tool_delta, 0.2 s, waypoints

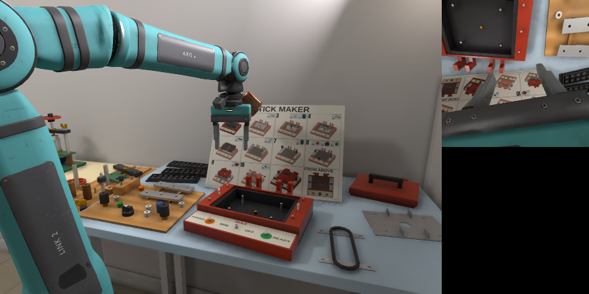R 27 193 796, -1 100 0, -98 -1 19, 74. Camera 368, -1 24 97, 100 2 0

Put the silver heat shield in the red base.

R502423519501500494500
